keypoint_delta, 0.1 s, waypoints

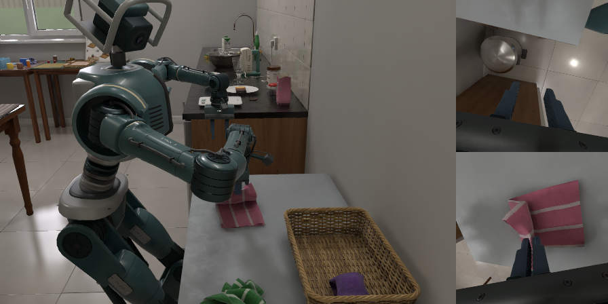R 22 545 1110, -3 94 35, 10 35 -93, 5. L -38 504 1498, 0 100 0, -100 0 -1, 40. Base. Camera 1395, 0 36 93, 100 1 0

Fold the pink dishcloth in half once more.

R504521465499491516498492526 L500500500499500500499500500 B500500500
